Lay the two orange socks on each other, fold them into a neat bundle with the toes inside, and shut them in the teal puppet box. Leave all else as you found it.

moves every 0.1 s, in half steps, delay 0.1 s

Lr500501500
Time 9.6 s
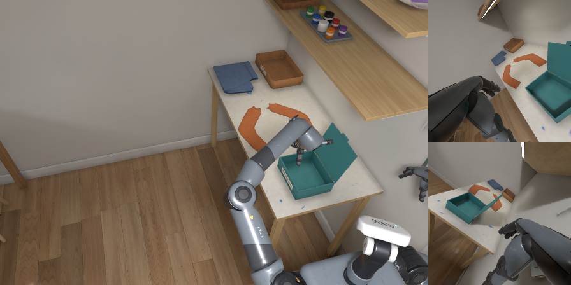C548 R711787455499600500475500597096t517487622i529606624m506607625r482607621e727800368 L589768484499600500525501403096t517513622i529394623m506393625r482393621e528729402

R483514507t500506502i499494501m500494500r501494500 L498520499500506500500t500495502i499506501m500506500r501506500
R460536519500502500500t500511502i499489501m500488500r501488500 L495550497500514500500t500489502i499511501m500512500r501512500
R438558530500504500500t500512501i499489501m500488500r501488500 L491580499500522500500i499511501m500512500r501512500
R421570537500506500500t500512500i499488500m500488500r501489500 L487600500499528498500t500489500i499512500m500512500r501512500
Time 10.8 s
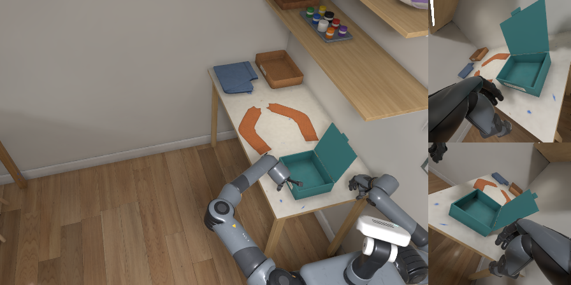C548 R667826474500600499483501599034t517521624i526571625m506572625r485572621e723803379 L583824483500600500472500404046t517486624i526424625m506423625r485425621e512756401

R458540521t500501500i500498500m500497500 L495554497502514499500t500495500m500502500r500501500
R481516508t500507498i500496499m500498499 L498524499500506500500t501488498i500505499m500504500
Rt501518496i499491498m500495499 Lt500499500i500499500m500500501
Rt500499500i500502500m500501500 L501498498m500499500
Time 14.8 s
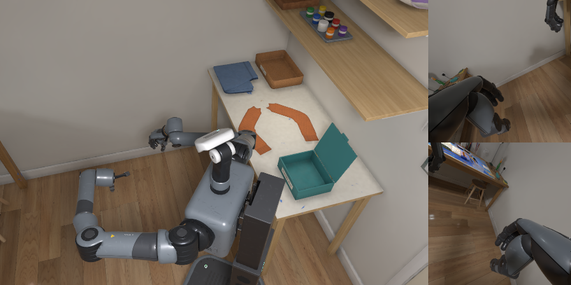C548 R435833543500600500412500547028t517524623i526569624m506569625r485569621e548807535 L385833485500600500553500415038t517481624i526426625m506426624r485426621e410763378

B566499495
B568499496
B568499497
B569499497
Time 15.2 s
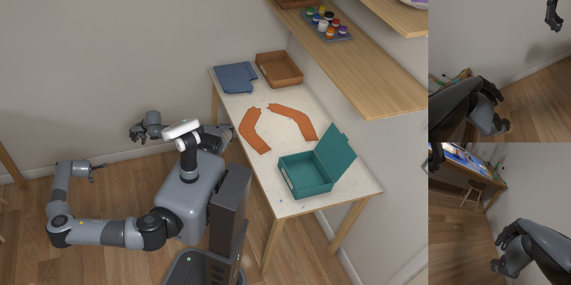C548 R409833555500600500412500548028t517524623i526569624m506569625r485569621e522807545 L358833497500600500552500415038t517481624i526426625m506426624r485426621e383763390

B569499498
B566499499
B561499500
B557499500
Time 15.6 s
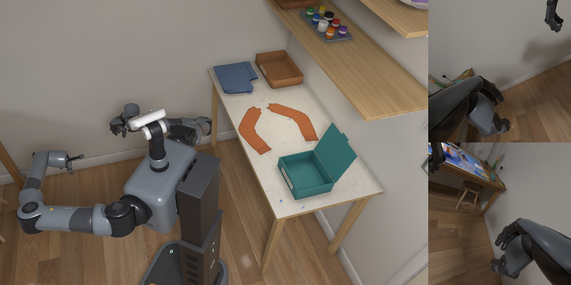C548 R382833567500600500412500548028t517524623i526569624m506569625r485569621e495807557 L331833509500600500552500414038t517481624i526426625m506426624r485426621e356763402

B553499501
B546499501
B539499502
B532499502
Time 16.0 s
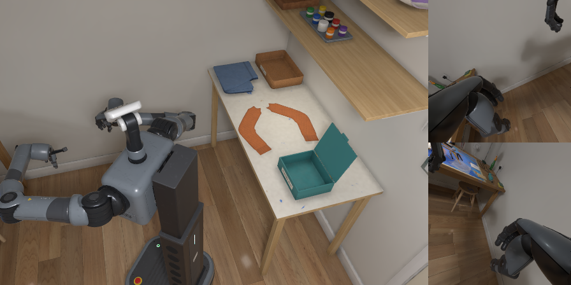C548 R362833576500600500413500548028t517524623i526569624m506569625r485569621e474807566 L311833518500600500551500414038t517481624i526426625m506426624r485426621e334763411

B524499503
B516499503
hold
B502499499
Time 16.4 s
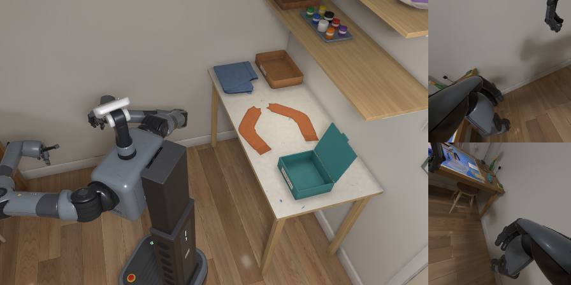C548 R353833579500600500412500548028t517524623i526569624m506569625r485569621e464807570 L302833522500600500552500414038t517481624i526426625m506426624r485426621e324763415

B503499494
B506499488
B508499482
B511499478
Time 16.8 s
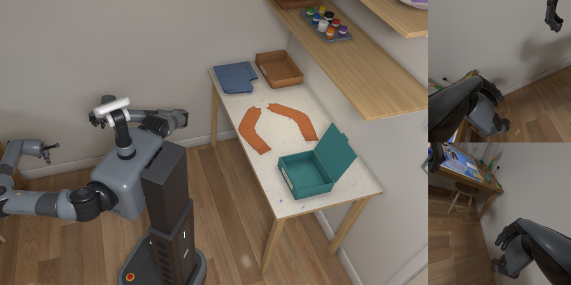C548 R355833581500600500413500550028t517524623i526569624m506569625r485569621e464807570 L303833525500600500550500413038t517481624i526426625m506426624r485426621e322763417

L501500502 B513499474
B516499471
R502500499 B518499467
B520499463
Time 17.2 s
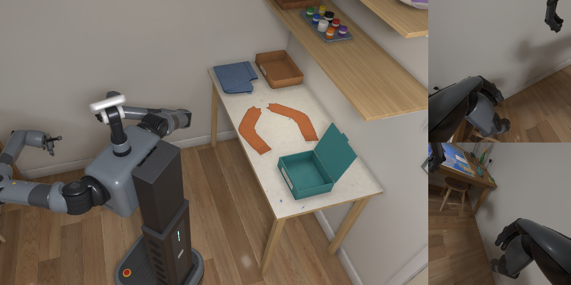C548 R361833591500600500418500557028t517524623i526569624m506569625r485569621e468807570 L304833539500600500542500409038t517481624i526426625m506426624r485426621e315763429

L499502502 B523499458
R501500502 B525498453
B527498450
R502500501 L502500501 B528498448
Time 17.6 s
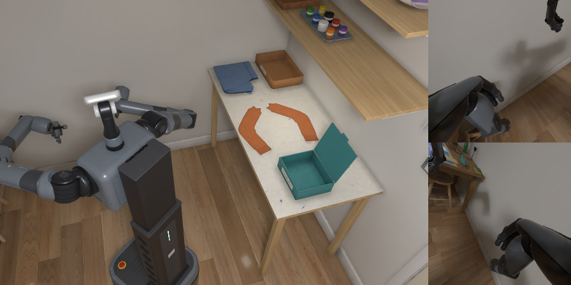C548 R371833605500600500427500568028t517524623i526569624m506569625r485569621e475807570 L308833562500600500529500404038t517481624i526426625m506426624r485426621e304763451

B530498445
B532498439
B535497434
B537497431
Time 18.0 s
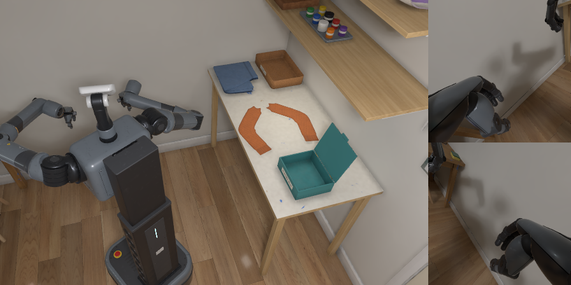C548 R387833621500600500440500580028t517524623i526569624m506569625r485569621e483807568 L317833590500600500511500401038t517481624i526426625m506426624r485426621e293763481

L501502504500502500500 B537497430
L502500501 B538497428
R502500499500502500500 B539497424
B541496422
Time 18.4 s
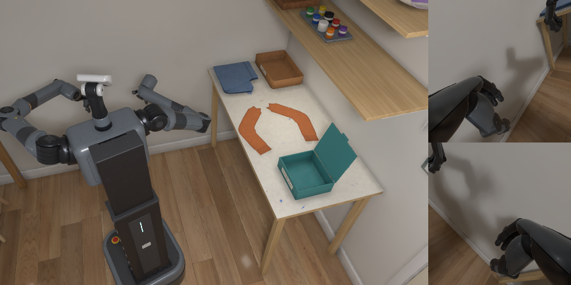C548 R411833637500600500460500592028t517524623i526569624m506569625r485569621e492807563 L336833622500600500488500401038t517481624i526426625m506426624r485426621e288763520

B542496421
B542496421
R502500499 B542496421
B544496418
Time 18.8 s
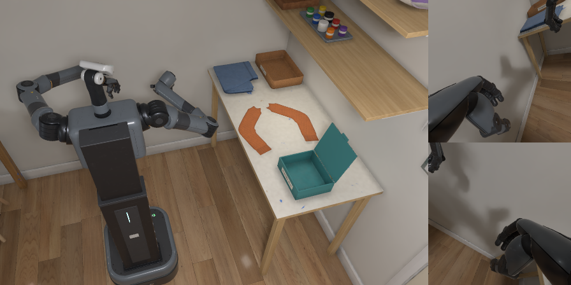C548 R442833648500600500485500599028t517524623i526569624m506569625r485569621e501807556 L365833652500600500464500407038t517481624i526426625m506426624r485426621e293763565

B544496418
B544496419
B544496418
B544496418
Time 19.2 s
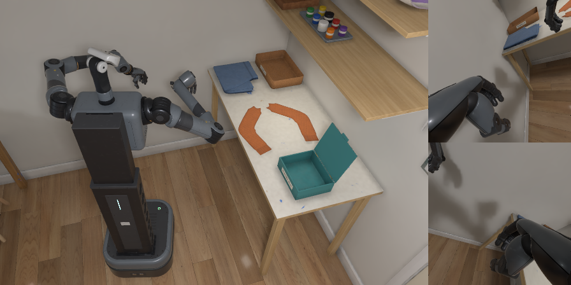C548 R475833650500600500511500599028t517524623i526569624m506569625r485569621e508807546 L402833675500600500441500420038t517481624i526426625m506426624r485426621e310763609

B544496418
B543496420
B543496421
B542496422
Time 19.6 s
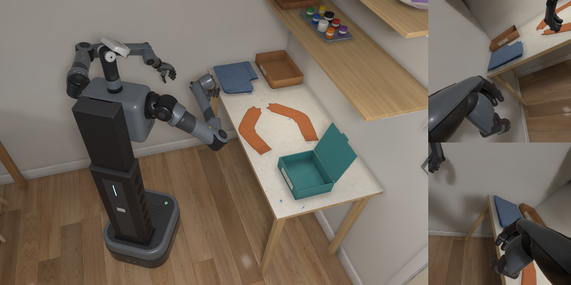C548 R508833644500600500537500593028t517524623i526569624m506569625r485569621e513807535 L444833687500600500422500438038t517481624i526426625m506426624r485426621e337763647

B541497425
B540497427
B539497429
B538497430
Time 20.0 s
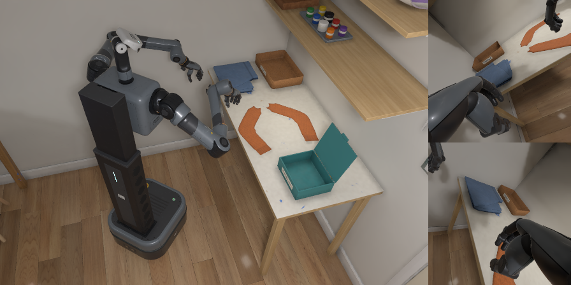C548 R536833630500600500558500581028t517524623i526569624m506569625r485569621e514807523 L484833688500600500409500459038t517481624i526426625m506426624r485426621e372763676

B536497434
B535497436
B534498439
B532498444
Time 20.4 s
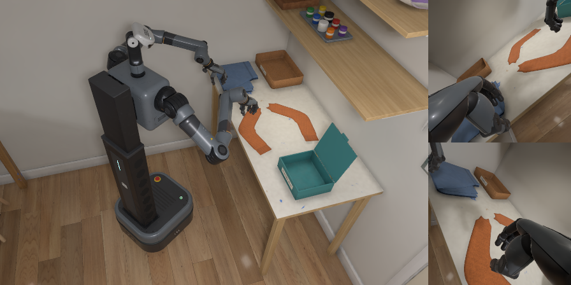C548 R557833612500600500575500566028t517524623i526569624m506569625r485569621e513807513 L520833680500600500402500480038t517481624i526426625m506426624r485426621e408763693

R499500502 B530498447
L498498501 B529498448
B526499454
B524499458
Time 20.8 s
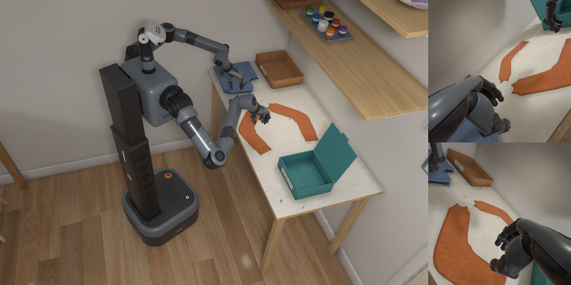C548 R572833595500600500586500552028t517524623i526569624m506569625r485569621e510807505 L547833668500600500400500498038t517481624i526426625m506426624r485426621e441763701

B522499462
B520499464
L498500501 B518499469
B516499473
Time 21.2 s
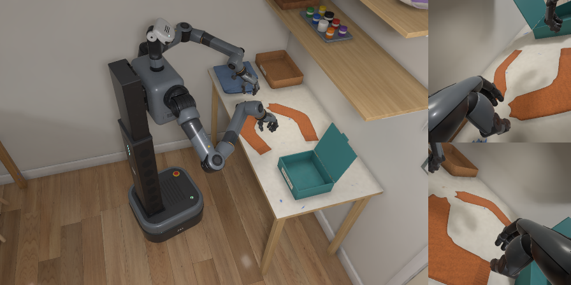C548 R580833582500600500591500541028t517524623i526569624m506569625r485569621e508807500 L565833657500600500401500510038t517481624i526426625m506426624r485426621e464763703

R498498501 B513500477
B510500481
L496498501500498500500 B508500484
R499498502500498500500 B506500487
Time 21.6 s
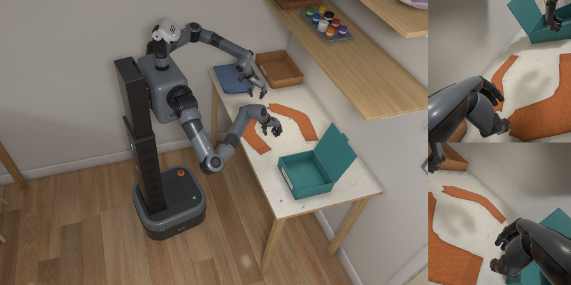C548 R584833575500600500594500535028t517524623i526569624m506569625r485569621e506807497 L574833651500600500401500517038t517481624i526426625m506426624r485426621e478763704

B503500492
R500500500 L501500502
hold
hold
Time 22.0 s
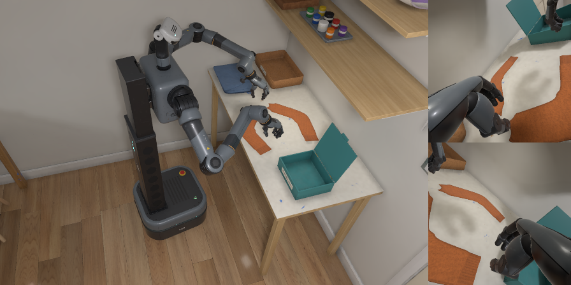C548 R585833573500600500594500534028t517524623i526569624m506569625r485569621e506807496 L576833649500600500402500518038t517481624i526426625m506426624r485426621e482763703

hold
hold
L500500500
hold
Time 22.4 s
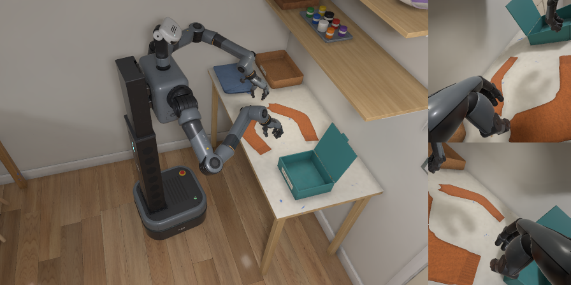C548 R585833573500600500594500534028t517524623i526569624m506569625r485569621e506807496 L576833649500600500402500518038t517481624i526426625m506426624r485426621e482763703

hold
R501532504500510500500 L501530504500490500500
R506564506500522500500 L502564508500478500500
R509586508500528500500 L503586510500472500500
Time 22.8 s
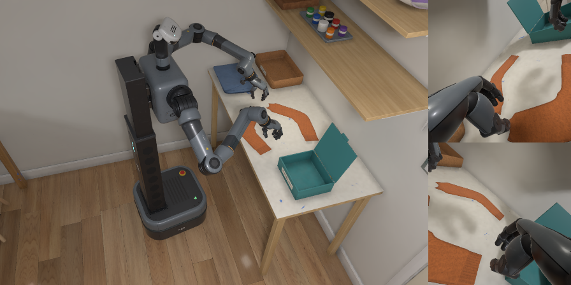C548 R585837573500600500596500529028t517524623i526569624m506569625r485569621e505808497 L576837649500600500401500513038t517481624i526426625m506426624r485426621e483764703

R507590508500528500500 L505588509500472500500
R502590506500522500500 L502588506500476500500
R501584502499516498500 L499582502500484500500
R500570500 L498568501500492500500
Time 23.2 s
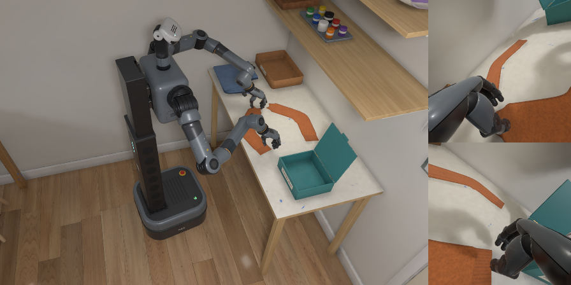C548 R586856575499600500599501511028t517524623i526569624m506569625r485569621e503816503 L576856651499600500400499494038t517481624i526426625m506426624r485426621e486771698

R500550500 L500550500
R499526498 L500526500
Lt500499500
Rm500499500r500499500 L500514500500500500500t500499500
